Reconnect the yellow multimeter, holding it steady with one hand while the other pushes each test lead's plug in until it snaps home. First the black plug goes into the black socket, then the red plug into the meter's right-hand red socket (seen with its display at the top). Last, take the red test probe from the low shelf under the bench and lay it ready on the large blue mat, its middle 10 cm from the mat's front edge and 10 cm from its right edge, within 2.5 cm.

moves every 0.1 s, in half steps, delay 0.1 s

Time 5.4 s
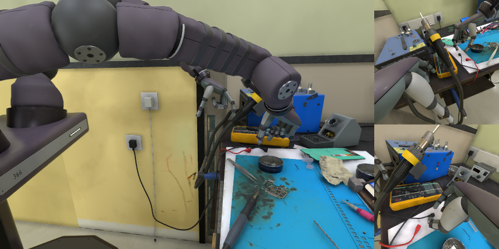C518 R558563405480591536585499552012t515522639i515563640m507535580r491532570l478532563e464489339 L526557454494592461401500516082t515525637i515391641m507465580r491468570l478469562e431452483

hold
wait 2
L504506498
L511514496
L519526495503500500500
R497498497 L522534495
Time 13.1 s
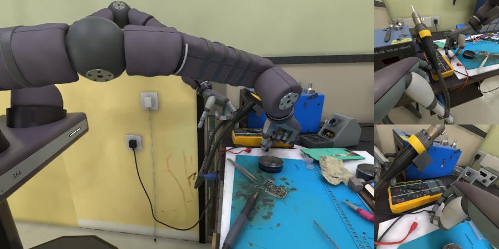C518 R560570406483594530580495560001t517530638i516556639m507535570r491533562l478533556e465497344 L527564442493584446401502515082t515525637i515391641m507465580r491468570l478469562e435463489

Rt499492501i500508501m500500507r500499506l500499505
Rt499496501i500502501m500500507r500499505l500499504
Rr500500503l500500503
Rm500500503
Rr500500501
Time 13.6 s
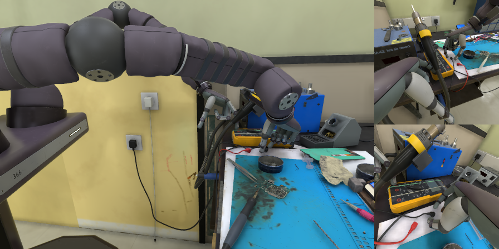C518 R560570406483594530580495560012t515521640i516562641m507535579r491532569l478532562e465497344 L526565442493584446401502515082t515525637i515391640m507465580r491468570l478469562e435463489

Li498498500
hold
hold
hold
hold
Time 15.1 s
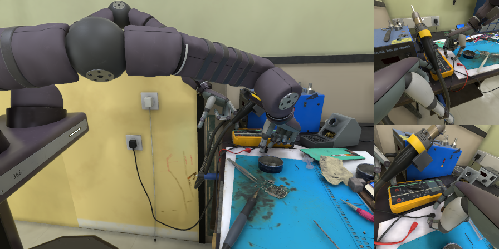C518 R560570406483594530580495560012t515521640i516562641m507535579r492532570l478532562e465497344 L526565442493584446401502516082t515525637i515391640m507465580r491468570l478469562e435463489

R495498496
R494500495497500500500
R494502492496498502500
R492502494494498501500
hold
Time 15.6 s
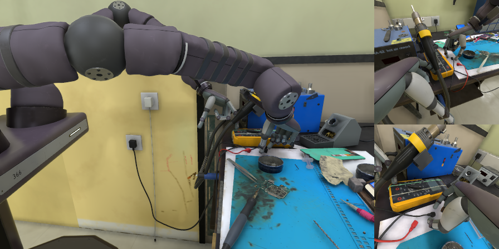C518 R559571405482594528579497561012t515521640i516562641m507535579r492532570l478532562e465497344 L526565442493584446401502516082t515525637i515390640m507465580r491468570l478469562e435463489

hold
R497498497
hold
hold
Rt500505500i500495500
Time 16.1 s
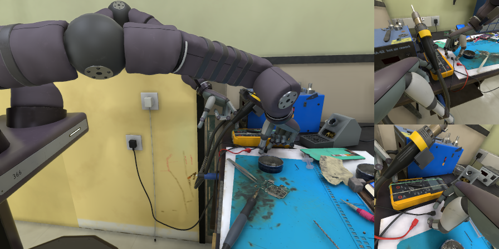C518 R559571405482595527579497561012t515521640i516562641m507535579r492532570l478532562e465496343 L526565442493584446401502516082t515525637i515390640m507465580r491468570l478469562e435463489

hold
Rt500505500i500495500
R500498497t500504500i500494500 Li498498500
Rt499504500
Rt499504500i499494500
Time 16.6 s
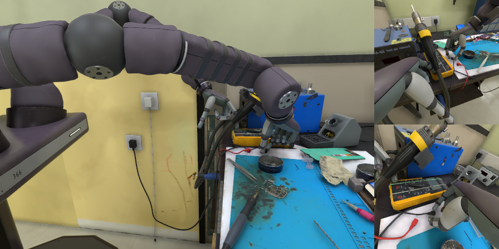C518 R559571405482595527579497561002t515528640i515555641m507535579r492532570l478532562e465496344 L526564442493584446401502516082t515525637i515391641m507465580r491468570l478469562e435463489

Rt500503499i500496498
Rt501508497i501491495m500501498r500500498l500500498
Rt501514496i502486493m500500496r500500496l500500497
Rt501515496i502486494
Rt500515496m500500496r500500496l500501497
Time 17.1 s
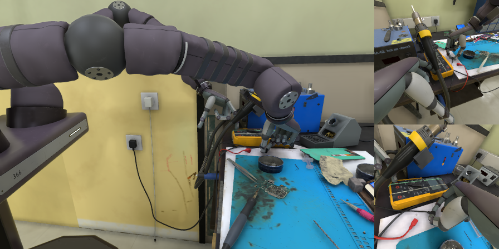C518 R559571405482595527579497561000t516530639i515552639m507535576r492532566l478532560e465496344 L526564442493584446401502515082t515525637i515391641m507465580r491468570l478469562e435463489

Rm500500496r500501496l500501497
Ri502486495m500500496l500501497
Rm500500496r500501497l500501497
Ri502486494m500500496r500501497l500501497
hold
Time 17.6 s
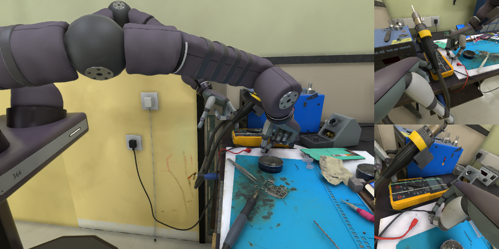C518 R559571405482595527579497561000t516530639i515552640m507535570r491534561l478534555e465496344 L526564442493584446401502515082t515525637i515391641m507465580r491468570l478469562e435463489

Rm500501497r499501497l500501497
R496496499
R496492499
R496484499500502500500m499502498r500502499l499501499
R492470501500506500500 Li499498499
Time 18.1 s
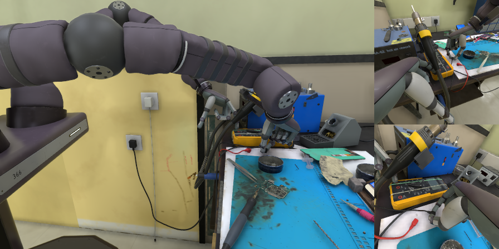C518 R559570405482595527579497561000t516530639i515551640m507537567r491535558l478535552e465495343 L527564442493584446401502515082t515525637i515391641m507465580r491468570l478469562e435463489

R483456504497512500500
R472442508497520500500
R457438514494528501500 Li498498499
R441444521494536501500
R424456526493540499500
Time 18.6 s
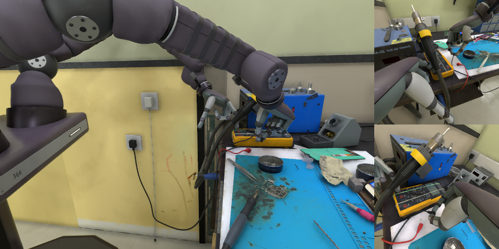C518 R553560408486595527587499549000t516530639i515551640m506538565r491537557l477536552e460476342 L526565442493584446401502515082t515525637i515390640m507465580r491468570l478469562e435463489

R412468531493542499500t499515495
R408476533493544499500
R411482539493544499500
R423490543493546499500 L497504500
R438496550492546501500
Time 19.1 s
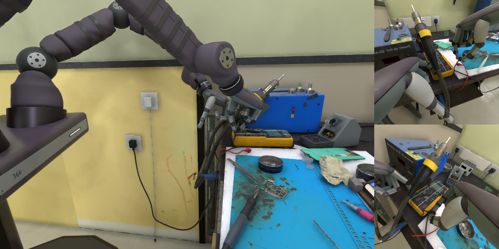C518 R536556415494596526598500520000t516530639i515552640m506538565r491537557l477536552e442451366 L526565442493584446401501516082t515525637i515390640m507465580r491468570l478469562e435463488

R456504554490544500500 L498504499
R477508556491540498500 Li497499500
R497514551491534498500
R517518542494526498500
R531520528496518499500 Li497499500
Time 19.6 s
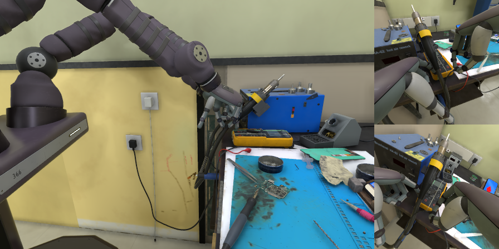C518 R532557425501598522600500492000t516530639i515552640m506538565r491537557l477536552e428457394 L526565442493584446401502516082t515525637i515390640m507465580r491468570l478469562e435463488

R541518516 L497504497
R543512507
R542510503500502500500
R535506498
R527504499
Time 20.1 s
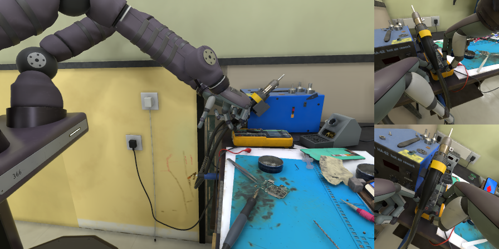C518 R541561427502598521599500488000t515530639i515552640m506538565r491537557l477536552e433465396 L526565442493584446401502515082t515525637i515391641m507465580r491468570l478469562e435463489

R518502497
hold
hold
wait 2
R499498502497500500500t499514496
R497500503494500501500
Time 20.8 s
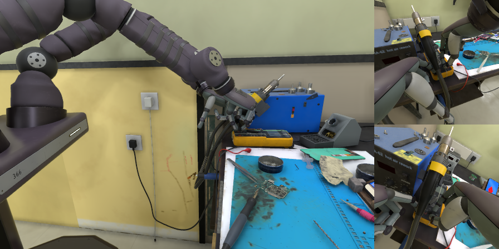C518 R543561427502598521599500488000t515530639i515552640m506538565r491537557l477536552e435467395 L526565442493584446401502516082t515525637i515391641m507465580r491468570l478469562e435463489

R498502506492500501500
R499506504490500500500
R500508503492500501500
R497512500
R498514499
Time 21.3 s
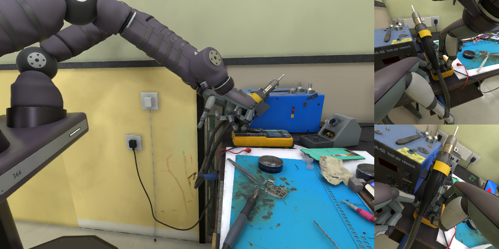C518 R543562428502599515599500488000t515530639i515552640m506538565r491537557l477536552e435470398 L526565442493584446401502516082t515525637i515391641m507465580r491468570l478469562e435463489

R498514499
R498514499
R497518497 L498504499
R497520497
R497520497
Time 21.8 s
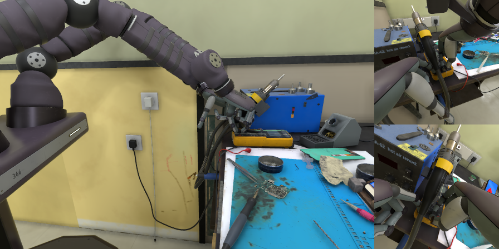C518 R543564428502599515599500488000t515530639i515551639m506538565r491537557l477536552e435471398 L526565442493584446401502515082t515525637i515390641m507465580r491468570l478469562e435463488

hold
hold
R497514497i502488496
R497508497t502514496i503487495
R497502497 Li497499499
R496498499
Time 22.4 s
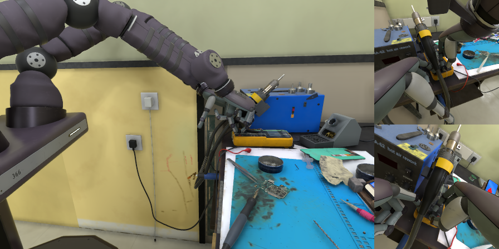C518 R543564428502599514599500488000t516529639i516550639m506538565r491537557l477536552e435471398 L527565442493584446401502516081t515525637i515391641m507465580r491468570l478469562e435463488

hold
L496502499
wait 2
R497500500
Li498499500
Rt500508498i500493497
Rt499500500i500499500 L498504499
Rt500498500i500502500
Rt500496500i501504500
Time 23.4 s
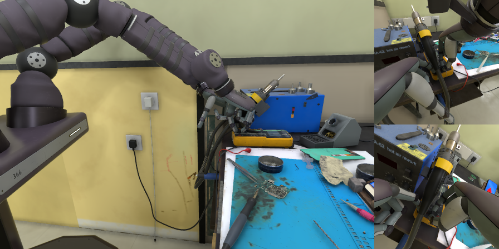C518 R543563428502599514599500488001t516528639i516552640m506538565r491537557l477536552e435470398 L526564442493584446401501516082t515525637i515390640m507465580r491468570l478469562e435463488

Rt500492500i500509500m500499503r500498503l500499503
Rt500494500i500510500m500499507r500498506l501497506 Li498500500
Ri499507500m500499507r500498506l501497507
Ri499504501m500500507r500499507l501498507
R498494499i499500501m500499507r500498506
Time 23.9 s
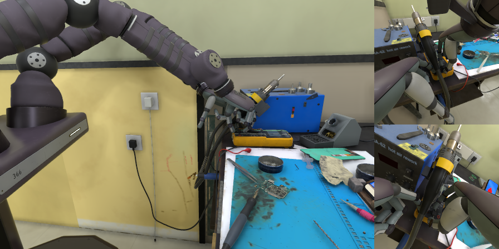C518 R543564428502599514599500488013t516522639i516563640m506537572r491534563l478532558e435471398 L527565442493584446401502516082t515525637i515391641m507465580r491468570l478469562e435463488

R498490499m500499506r500498505l500499503
R498484496m500499504
R498474493r500500502l500500501
R496466483501502498500 Li498499499
R494460472503504500500m500500501
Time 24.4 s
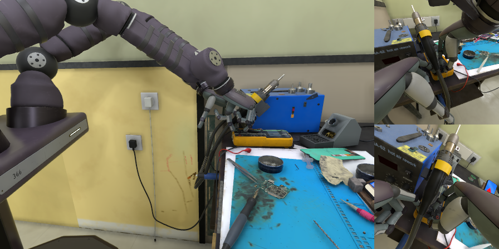C518 R543561428502599514599500488013t516521639i515563641m506535579r491532570l478532562e434468397 L527564442493584446401502515081t515525637i515391641m507465580r491468570l478469562e435463488

R493466458504512498500
R497472451508522499500
R498486446510532500500
R500494446513540500500
R500500446514544499500
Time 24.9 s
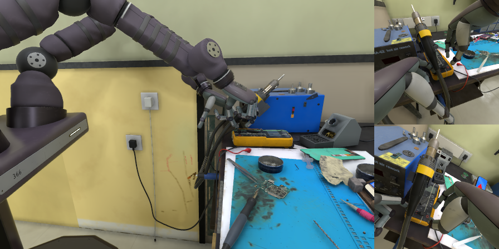C518 R543556419504598519597501475013t516521639i515563641m506535580r491532570l478532562e432464397 L527565442493584446401502516082t515525637i515390640m507465580r491468570l478469562e435463488

R499504448514546499500 Li498499500
R499506450514544499500e493510515
R501510454513540497500e498514512 Li498500501
R500518462510532498500e501518511
R503528471507524498500
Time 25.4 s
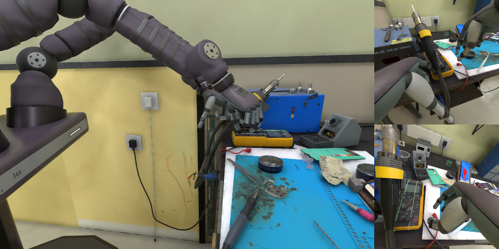C518 R543557410512596526584504447013t516521639i515563641m506535580r491532570l478532562e430465400 L527564442493584446401502516082t515525637i515391641m507465580r491468570l478469562e435463488

R502532481
R502530488
R501518493
R500510497 Li497499499
hold
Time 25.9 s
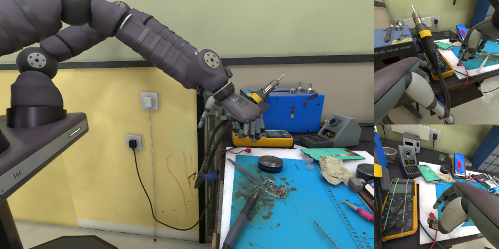C518 R544563407515595527580505440013t516521639i515563641m506535580r491532570l478532562e431469401 L527564442493584446401502515081t515525637i515391641m507465580r491468570l478469562e435463488

hold
Li498499499
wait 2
R501502496
R504510495
R506520492
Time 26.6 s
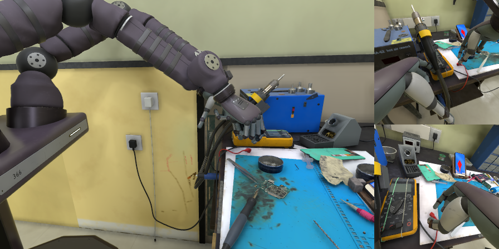C518 R545564407515595527580505440013t516521639i515563641m506535580r491532570l478532562e431470401 L527565442493584446401502516082t515525637i515390640m507465580r491468570l478469562e435463488

R508526491 Li498499500
R508528491
R504528493
R500524497
R498516499 Li498499500
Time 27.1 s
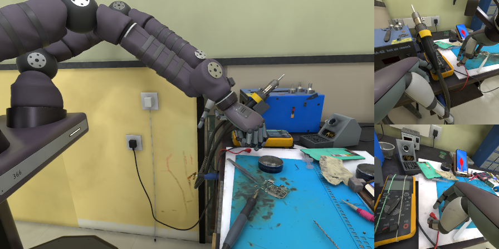C518 R546569406515595527580505440013t516521639i515563641m506535580r491532570l478532562e434474401 L527565442493584446401502516082t515525637i515391640m507465580r491468570l478469562e435463488

hold
hold
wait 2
R498500499t500504501i500494500
hold
Rt500504500i500494499
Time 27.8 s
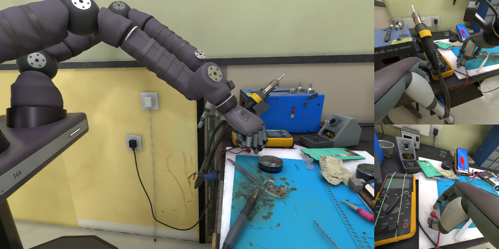C518 R546571406515595527580505440010t516523640i515560641m506535580r491532570l478532562e434475402 L527565442493584446401502515082t515525637i515391641m507465580r491468570l478469562e435463488

Rt500505500i500494500
Rt499505500i499494500 Li497499500
hold
Rt499501500i500498499
Rt501506498i502493497m500500499r500500499l500500499
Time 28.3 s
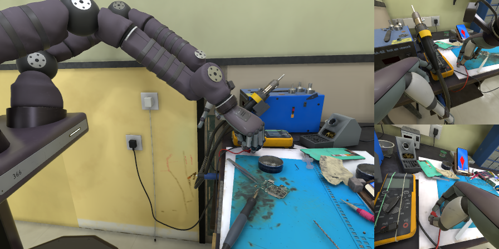C518 R546571406515595527580505440002t515528640i514554642m507535580r491532570l478532562e434475402 L527564442493584446401502515082t515525637i515391641m507465580r491468570l478469562e435463488

Rt501512496i502487494m500500496r500500496l500500497
Rt502516495i502484493
Rm500500496r500500496l500500497
Rt502515496m500500496r500501496l500501497 Li498498499
Rm500500496l500501497
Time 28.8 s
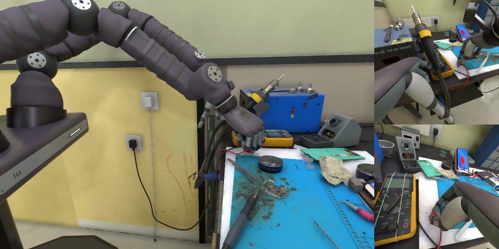C518 R546571406515595527580505440000t515530639i515551640m507536575r491533566l478532559e434475402 L527564442493584446401502516081t515525637i515391641m507465580r491468570l478469562e435463488

Rm500500496r500501497l500501497
Rm500500496r500501497l500501497
hold
Rm500500496r500501497l500501497
R498496499
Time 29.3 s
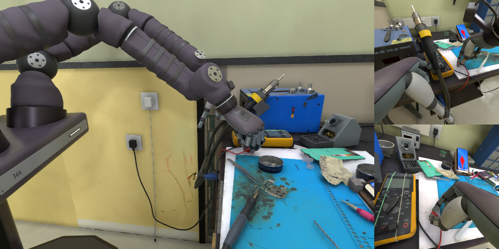C518 R546571406515595527580505440000t515530639i515551640m507536570r491534561l478534554e434475402 L527564442493584446401502516082t515525637i515391641m507465580r491468570l478469562e435463488

R498490499m500501497r500501497l499501498
R497478500501496498500
R497464503501490498500
R495454509503478497500
R493448515502468494500
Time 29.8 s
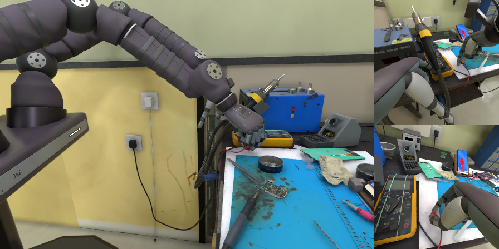C518 R546567406515595528582504443000t515530639i515551640m507537566r491535557l477535552e433471400 L527565442493584446401502516082t515525637i515391641m507465580r491468570l478469562e435463488

R487452528504462493500
R483462540505460491500
R482478550504466493500
R487492551502474494500
R492502548
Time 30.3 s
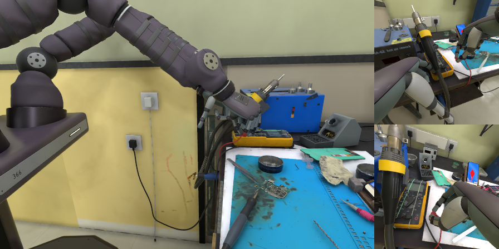C518 R543560414512594533594501465000t515530639i515551640m507537566r491535557l477535552e432462395 L527565442493584446401502516082t515525637i515390641m507465580r491468570l478469562e435463488

R497506542501492498500
R499506533
R499506523 Li498499499
R499502514
hold
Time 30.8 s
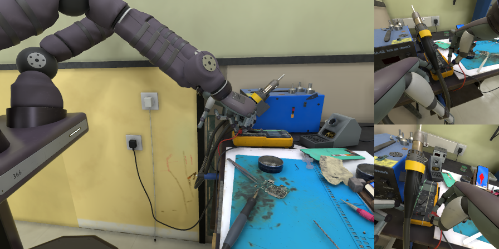C518 R543561422511593534595500470000t515530639i515551640m507537566r491535557l477535552e432464397 L527565442493584446401502516082t515525637i515391640m507465580r491468570l478469562e435463488

R497498500
hold
hold
R498500499501500498500 Li498499500
R498502499
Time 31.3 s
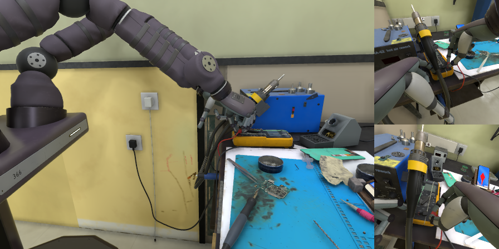C518 R543561422511593534595500470000t515530639i515551640m507537566r491535557l477535552e432464397 L527565442493584446401502516082t515525637i515390640m507465580r491468570l478469562e435463488

R498506499503500497500
R498508499 Li498499500
R497512497
R498512496
R500512497
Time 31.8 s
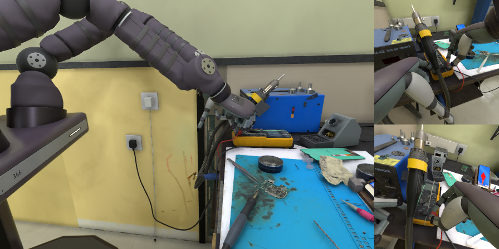C518 R543563422512593535595499470000t515530639i515551640m507537566r491535557l477535552e432466398 L527565442493584446401502516082t515525637i515390640m507465580r491468570l478469562e435463488

R500514497 L497502497i498500500
R498516496
R497520497 L497504497
R497520497 Li498502501
R497522497
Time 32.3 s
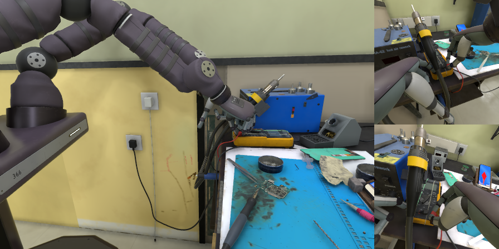C518 R543564422513593536595499470000t516530639i515551640m507537566r491535557l477535552e432467398 L526565442493584446401501515083t515525637i515388640m507465580r491468570l478469562e435463488

Li498503501
R495520496
R495514496 Li498504500
R495508496
R497504497
R497500497 Li498504501
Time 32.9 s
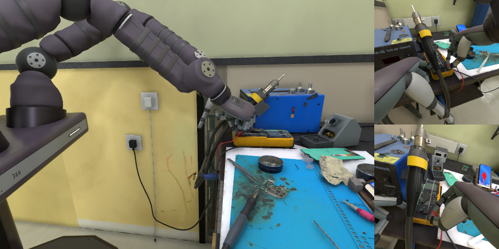C518 R543564422512593536595499470000t516530639i515551640m507537566r491535557l477535552e432466398 L527565442493584446401502515082t515525637i515390640m507465580r491468570l478469562e435463488

R497500497
hold
hold
R498498499 Li498504501
hold
Li498505501
hold
R498498499
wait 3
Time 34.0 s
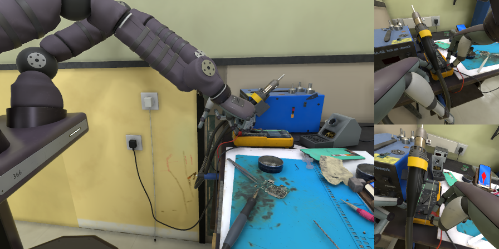C518 R543563422512593535595499470000t515529639i515551640m507537566r491536557l477535552e432466398 L527565442493584446401502515082t515525637i515390640m507465580r491468570l478469562e435463488

Rt501511497i502490496m500501500r500501500l500501500
Rt500503499i500497499m500501500r500501500l500501500 Li499505501
Rt500499500i500501500m500499500r500499500l500499500
Rt500497500i500503500m500499500r500499500l500499500
Rt500495500i500506500m500499501r500499501
Rt500492500i500511500m500497504r500498506l501498505
Rt500495500i500508500m500498509r500497509l501497506
Rm500498509r500498509l501497507 Li498504501
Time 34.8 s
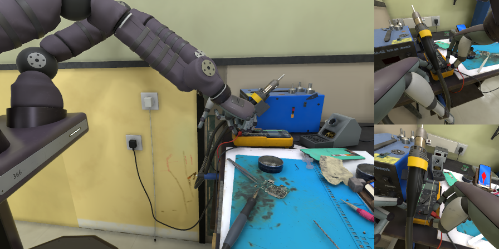C518 R543563422512593535595499470012t515521639i515562640m507534570r491533563l478532556e432466398 L527565442493584446401502515081t515525637i515391641m507465580r491468570l478469562e435463488

Rm500500507r500499506l500499506
Rm499501505r500500504
Re498510509
Rm500501503
R498498499e494518516
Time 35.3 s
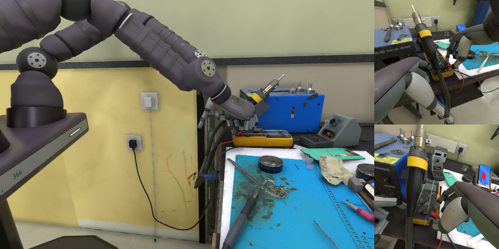C518 R543563422512593535595499470013t515521639i515563640m506534579r491532570l478531562e432467399 L527565442493584446401502515081t515525637i515391641m507465580r491468570l478469562e435463488

Re495522519 Li497503501
Rl500500501e492524522
Re489524522
Re492526522
Re491530524 Li498503500
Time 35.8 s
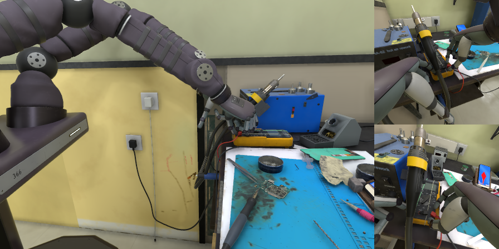C518 R543563422512593535595499470013t515521639i515563640m507535580r491532570l478531563e430471403 L527564442493584446401502515081t515525637i515391641m507465580r491468570l478469562e435463488

Re490532525
Re488536527
Re486536527 Li498502500
R497496497
R497492497
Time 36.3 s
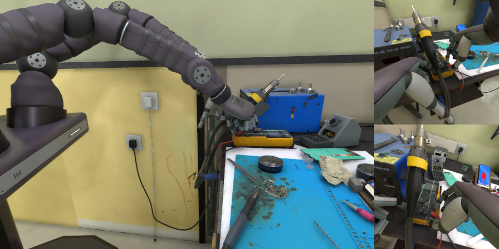C518 R543563422512593535595499470013t515521639i515563640m507535580r491532570l478531563e428477408 L527565442493584446401502515081t515525637i515391640m507465580r491468570l478469562e435463488

R497484495
R496476489 L496502499
R491466482498500499500 L496498499
R482464475497500497500 L496494499
R462470471491496492500 L496488499
